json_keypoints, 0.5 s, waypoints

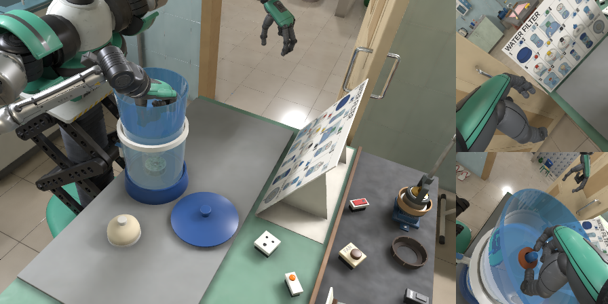R 390 -157 237, 3 3 -100, 13 99 4, 20, tips 16 22 106, 17 72 107, 6 44 68, -10 41 60, -22 40 54. L 526 318 268, 0 0 -100, -96 27 0, 66, tips 15 -6 124, 24 -87 125, 6 -87 125, -10 -40 66, -21 -39 60. Base. Camera 812 -761 800, -26 70 -67, 90 42 9
{"right": {"points": [386.0, -160.7, 357.1, 387.0, -176.9, 236.5, 392.3, -136.9, 238.0], "thumb": [16.1, 22.3, 106.4], "index": [16.8, 71.5, 107.1], "middle": [6.5, 43.9, 67.8], "ring": [-10.0, 41.2, 59.6], "little": [-21.8, 40.2, 54.4]}, "left": {"points": [526.1, 318.2, 388.1, 484.5, 329.9, 268.2, 567.1, 306.9, 268.0], "thumb": [15.4, -6.4, 124.3], "index": [23.9, -87.2, 125.4], "middle": [5.8, -87.1, 125.2], "ring": [-9.5, -40.3, 66.1], "little": [-20.9, -39.1, 59.7]}, "base": [0.0, 0.0, 0.000]}

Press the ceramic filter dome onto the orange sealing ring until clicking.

{"right": {"points": [386.1, -160.7, 365.3, 386.6, -180.7, 244.5, 393.0, -133.1, 246.2], "thumb": [15.1, 17.3, 106.5], "index": [15.8, 76.3, 107.1], "middle": [6.5, 43.9, 72.5], "ring": [-9.9, 41.6, 63.2], "little": [-21.9, 40.2, 57.0]}, "left": {"points": [526.2, 318.2, 388.1, 484.4, 330.0, 268.3, 567.4, 306.9, 268.0], "thumb": [15.3, -6.5, 124.3], "index": [23.9, -87.6, 125.4], "middle": [5.8, -87.2, 125.1], "little": [-20.7, -39.1, 59.9]}, "base": [0.0, 0.1, 0.000]}
